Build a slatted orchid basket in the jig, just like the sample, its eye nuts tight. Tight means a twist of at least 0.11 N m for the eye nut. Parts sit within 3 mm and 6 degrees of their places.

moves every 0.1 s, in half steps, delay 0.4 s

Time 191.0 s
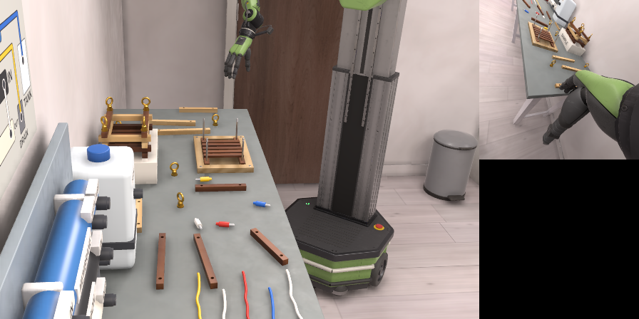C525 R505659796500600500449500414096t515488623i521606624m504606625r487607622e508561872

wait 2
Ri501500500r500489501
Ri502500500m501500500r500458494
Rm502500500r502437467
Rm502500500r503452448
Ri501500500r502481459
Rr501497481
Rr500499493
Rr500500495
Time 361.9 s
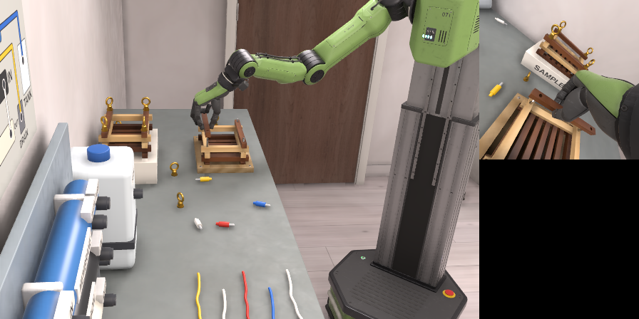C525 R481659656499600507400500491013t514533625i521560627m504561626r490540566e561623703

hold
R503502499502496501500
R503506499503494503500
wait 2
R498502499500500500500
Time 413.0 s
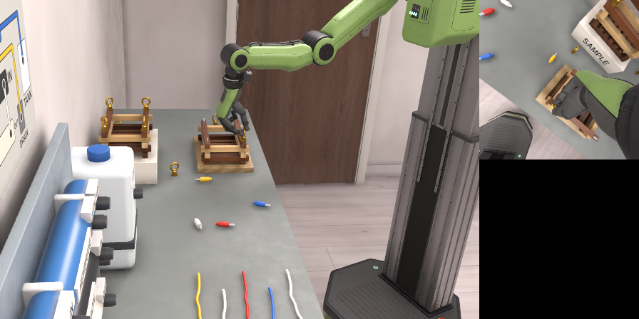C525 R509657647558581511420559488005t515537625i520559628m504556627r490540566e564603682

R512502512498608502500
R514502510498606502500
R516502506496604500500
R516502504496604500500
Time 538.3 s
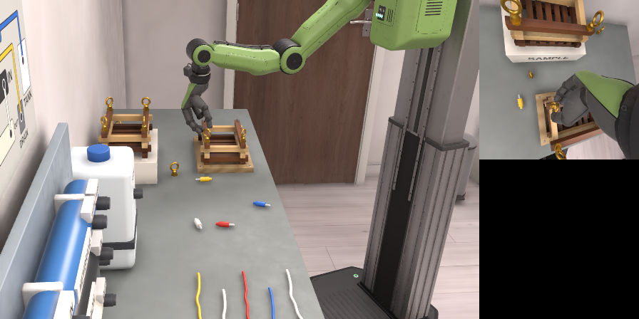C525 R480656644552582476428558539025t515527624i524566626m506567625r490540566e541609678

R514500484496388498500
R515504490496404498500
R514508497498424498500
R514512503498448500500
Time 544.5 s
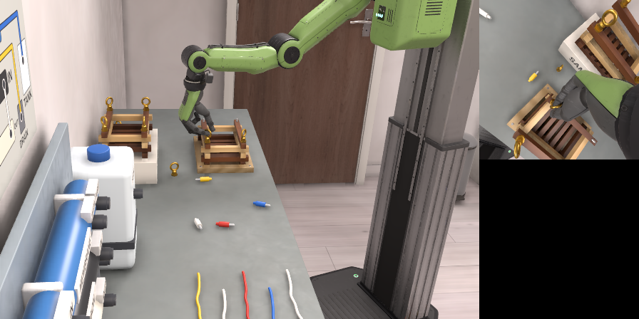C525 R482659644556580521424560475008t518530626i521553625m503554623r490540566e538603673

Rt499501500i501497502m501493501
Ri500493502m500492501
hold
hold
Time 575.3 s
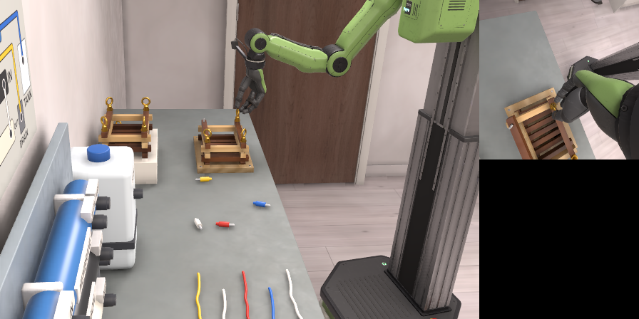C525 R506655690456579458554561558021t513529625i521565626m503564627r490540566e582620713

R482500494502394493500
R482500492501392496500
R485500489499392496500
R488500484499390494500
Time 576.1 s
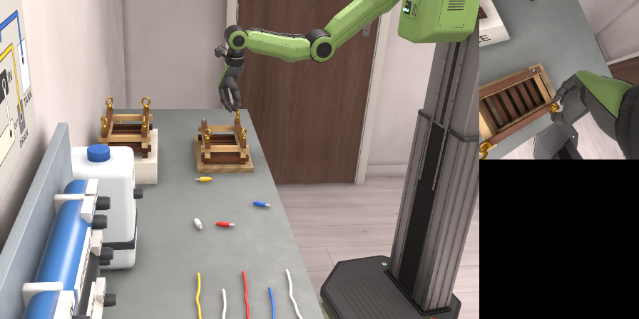C525 R502655689541582461444557561025t515527625i524566625m506567626r490540566e568607714

R510498481497386503500
R512500483498384500500
R513500487500384498500
R516500488499386496500
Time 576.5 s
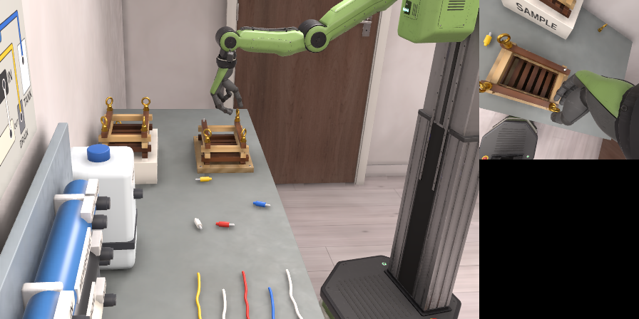C525 R501655687559581503419559500025t515527625i524566625m507566626r490540566e562599709

R518500491499386496500
R520500497498386499500
R521500501496386501500
R520500507496388501500
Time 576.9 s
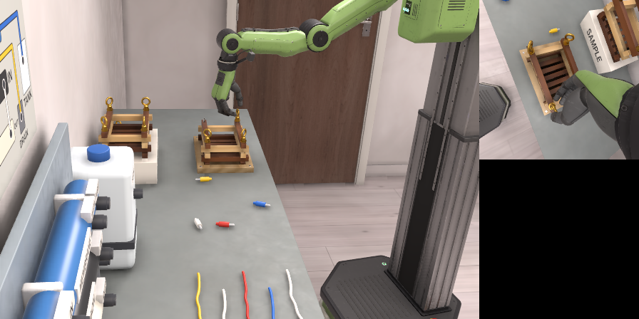C525 R503655685538581544446558439025t515527625i524566625m507566626r490540566e563598705

R519500510497390503500
R515500513499392502500
R512500516499392504500
R509500520499392504500
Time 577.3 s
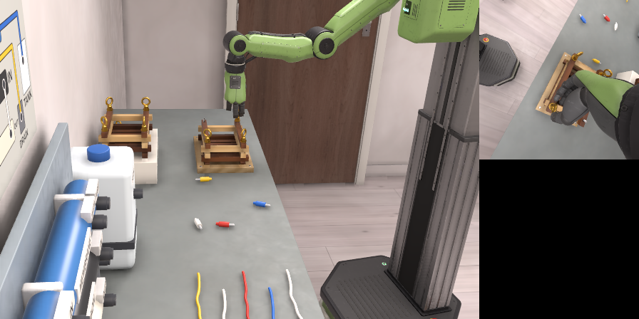C525 R505655685493582557510557418025t515527625i524566625m507566626r490540566e569604702

R505502521501396506500
R498506519503412503500
R493510514503430503500
R488514509502452501500
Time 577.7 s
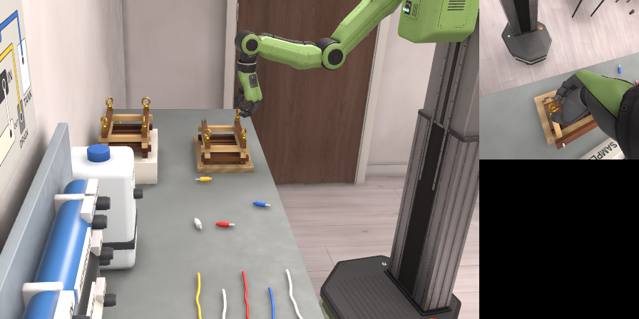C525 R507655686453582532565557449025t515527625i524566625m507566626r490540566e577613704

R488514503502470501500
R492508500500486500500
R498504500500494500500
hold
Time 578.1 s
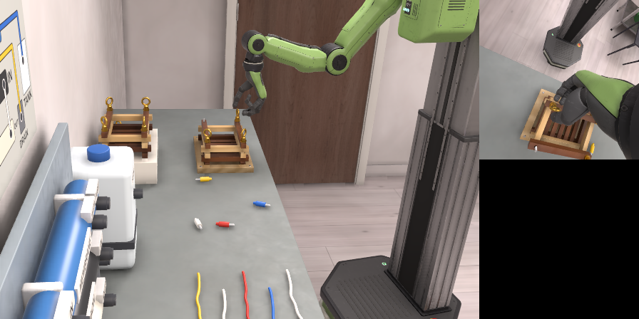C525 R507656688440580495580560503025t515527625i524566625m507566626r490540566e581618709

R500500502
Rt501508500i497493500m497494500
Rt501512500i498493500m497492501
Ri498493500m498491500
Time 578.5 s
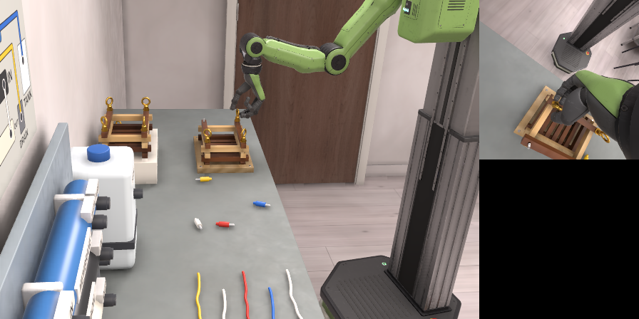C525 R505658688441580489579560511025t515527625i524566625m507566626r490540566e580617709

Ri499493500m500491499
Rt500507499m501489497
Rt500511497i500492499m501489496
Rt500516495i500490497
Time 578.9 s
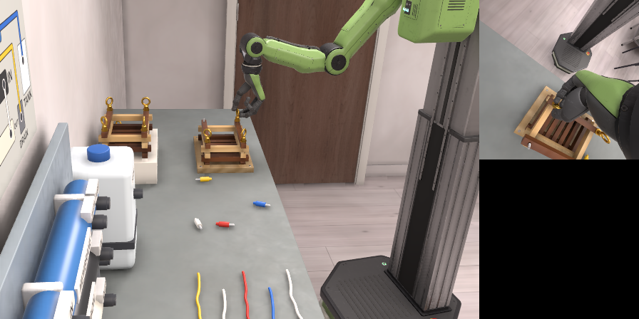C525 R505658689441580489579560511011t515535625i522560626m504561627r490540566e580617709

Rt501519493i500489496
Rt500521493i499490496
Rt500523492i499492497
hold
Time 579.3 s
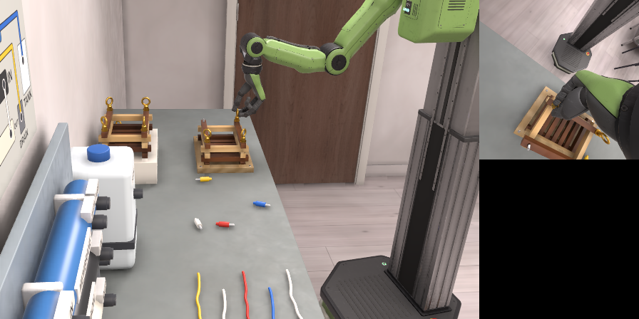C525 R505658689441580489579560511007t516534626i521556626m504557627r490540566e580617709

hold
R500500498500520500500
R499500494498542500500
R498500492498570499500
R497500488500592498500
R495500489499604496500
R493502489501606498500
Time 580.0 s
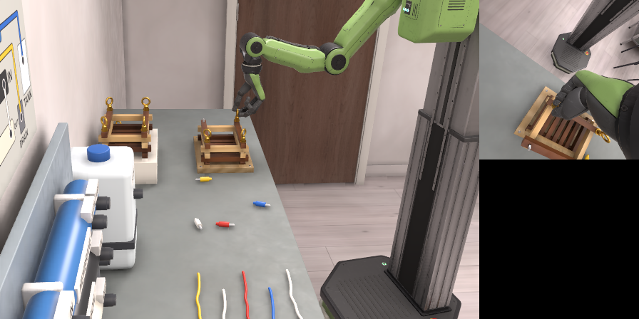C525 R505658689441581493580559507006t516535626i522555626m504558627r490540566e580617708

R489502490501608498500
R488502493501608498500
R486502495504608499500
R487502499504610499500
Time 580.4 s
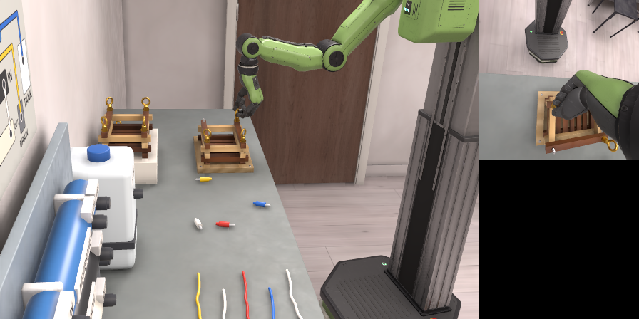C525 R506658688449582527571557459006t515536625i522555626m504558627r490540566e576613705

R486502501504612501500
R487502505502612501500
R490502509503612503500t497505498i499499499
R490502511502612501500t497508497
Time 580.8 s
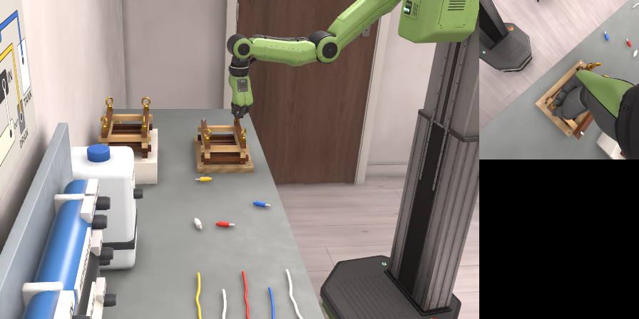C525 R505658687485582555522557421006t516536625i522555626m504558627r490540566e570606703

R491502513502612501500t497512496
R491500514502612501500t498517494i499497498
R496500515502612500500t498521492i500495498
R498500517503612497500t499524491i500493498
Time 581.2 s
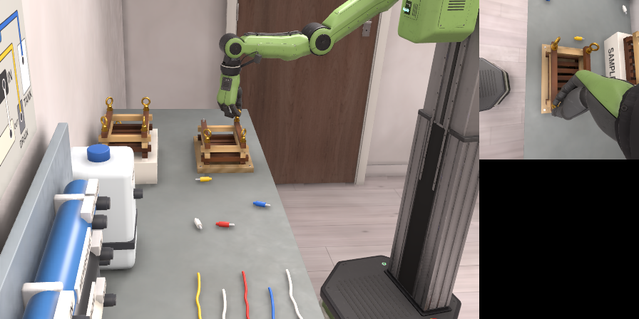C525 R504658686530581550457558431007t515535626i521556626m504558627r490540566e565600704

R500502516504612499500
R504502516502612501500
R508500515503610503500t496507498i500497500
R509502512500608502500t497510497i500496499
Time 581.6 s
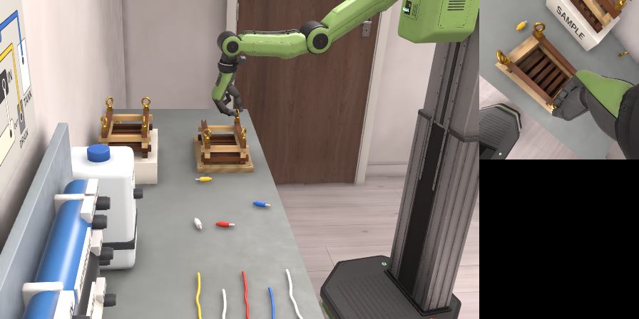C525 R503658687557581513420558485006t515536625i520556625m504558627r490540566e564601708

R511502510500608502500t497513496i500495498
R512500507499608502500t498518494i500495497
R513500503499606502500t499523492
R515500501497606503500t500527490
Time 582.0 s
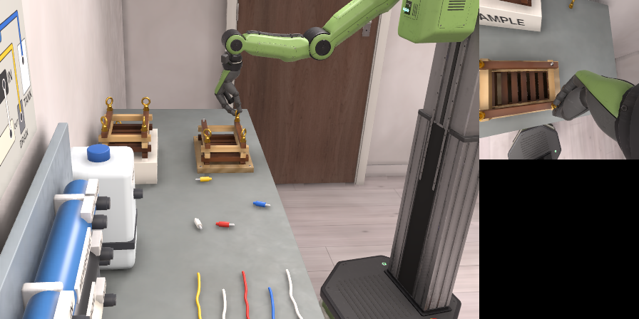C525 R503658688547582468433557548006t514536625i521556626m504558627r490540566e568607712

R514502499497606503500
R511502495495606503500t496506498i500500501
R511502493494604501500t497509497i499497500
R510502491494600501500t497513495i499495499
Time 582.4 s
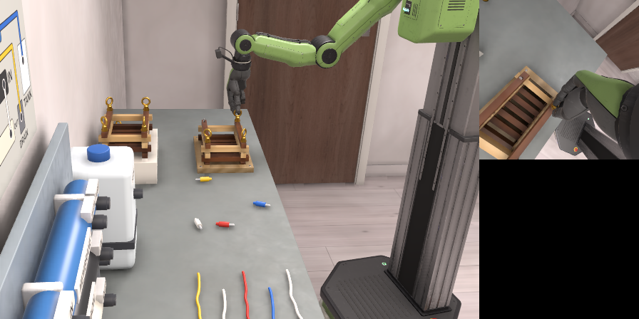C525 R503658689509583444486556581006t514535625i521554625m504557627r490540566e574614715

R507502488496584499500t499518493i499495499
R503500489496564499500t500523491
R500500492498536500500t501527489i500496499
hold
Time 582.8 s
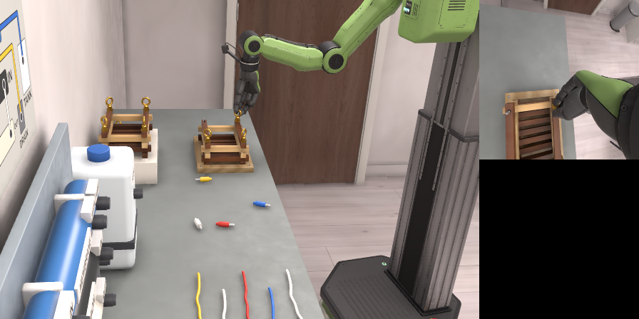C525 R504658690465581452545559567007t513534626i521555626m504557627r490540566e579618713

hold
R497500497499496502500t498504499i500499499m500493497
R500498498499490502500t499501500i500499500m500498499
R504492501499486504500t500499500i500501500m500501500
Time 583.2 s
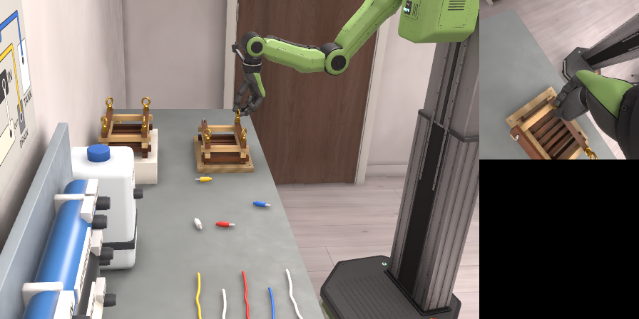C525 R505658689448580472571560538006t513535625i520555626m504557627r490540566e580618711

R507486504499480506500t500499499i499502500m500503500
R504488509501460506500t500498499i499503499m500505500
R498492511505436503500t500496500i499504500m499505500
R488496509508416498500t501493500i501510500m501508500
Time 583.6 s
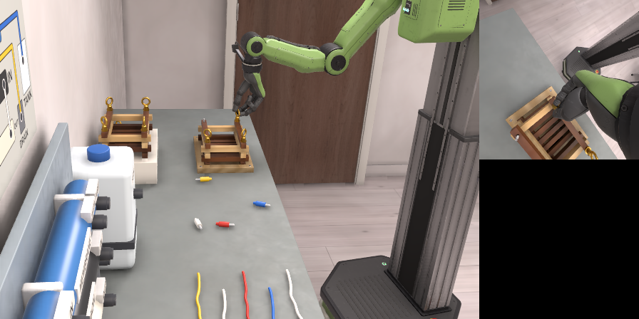C525 R505658689448580471570560539008t513533625i521556626m504557627r490540566e581618711

R481498507509402494500t502495500i503508500m502506499
R478500503509396494500t502498500m502503499
R480498501505394495500i502501500
R481498498503394495500
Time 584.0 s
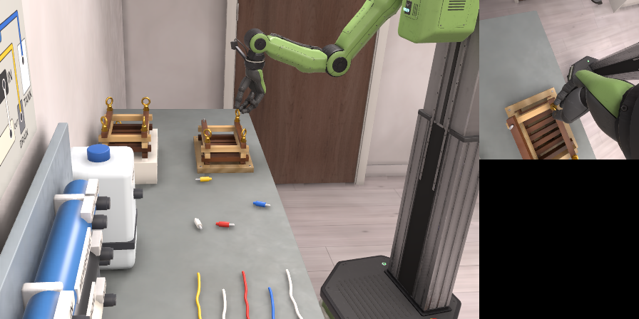C525 R506656690456579457554561558014t513531625i520559626m504561627r490540566e582620713

R483498496503392495500i501500500
R484500492501392494500m501500500
R485500487501392494500
R488502484499390494500
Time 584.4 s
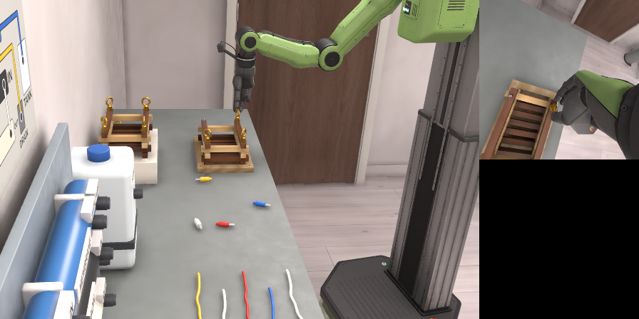C525 R504655690497583444502556583025t515527625i523567626m506567626r490540566e575615715

R492500483497388497500
R495498481496388499500
R499498480497388503500
R505500480497386503500
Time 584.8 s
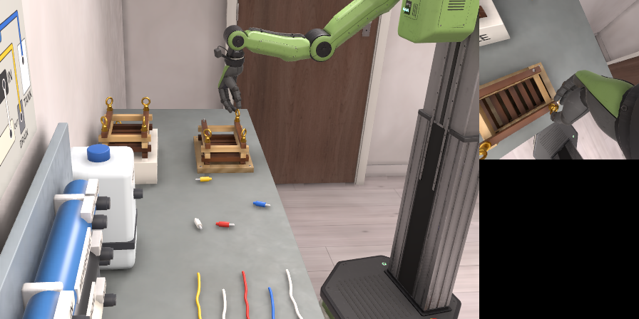C525 R502655689541582461445557561025t515527625i524567626m506567626r490540566e568607713

R510500481499386502500
R512500483498384500500
R513500487500384498500
R516500488499384496500
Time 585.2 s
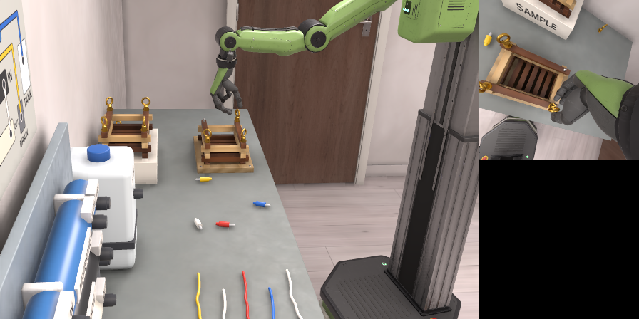C525 R501655687559581502419559500025t515527625i524567626m507567626r490540566e563599709

R518500491499386496500
R520500497497388497500
R521500501496388499500
R520498505496388501500
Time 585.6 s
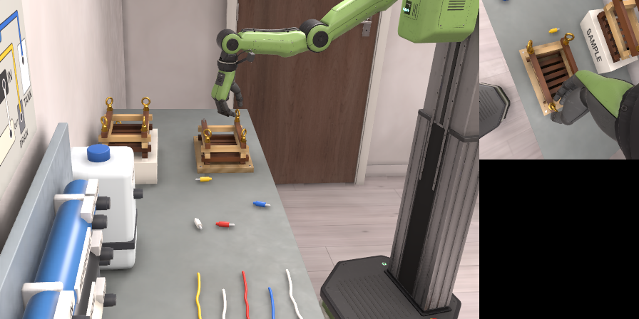C525 R503655686537581544446558439025t515527625i524567626m507567626r490540566e563598705

R519500510497390503500
R516500515497392505500
R512502518499392504500
R509502518501392504500
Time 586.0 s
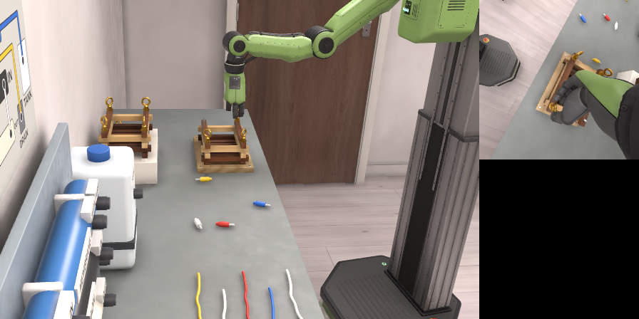C525 R505655685494582557510557419025t515527625i524567626m507567626r490540566e569604702

R505502519501396504500
R498504517503412503500
R493510514503430503500
R488514509503450503500
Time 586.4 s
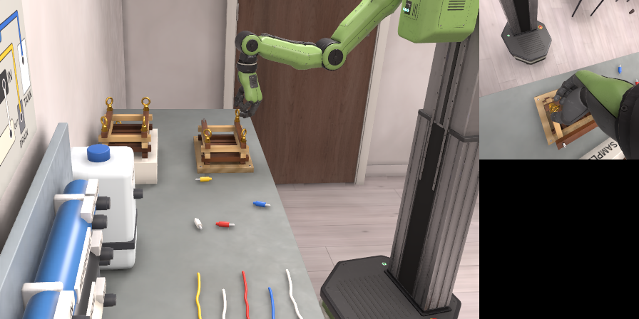C525 R507655686453582533564557449025t515527625i524567626m507567626r490540566e577613704

R489514505502470501500
R492508502502486500500
hold
hold
